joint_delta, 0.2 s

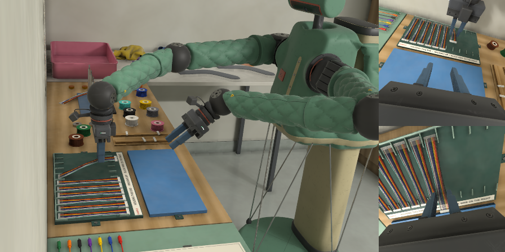R joints 90 -12 -93 42 -88 87 -126, 929 289 859, 0 0 -100, 0 -100 0, 24. L joints 112 69 -120 134 37 -62 82, 707 327 920, 76 1 -64, 1 -100 0, 44. Torso joints 554. Base. Camera 1077 1688 1545, -28 -89 -37, -96 26 9

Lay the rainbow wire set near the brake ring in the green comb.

R484503492510493485508477 L500501500500500501500500 B500500500
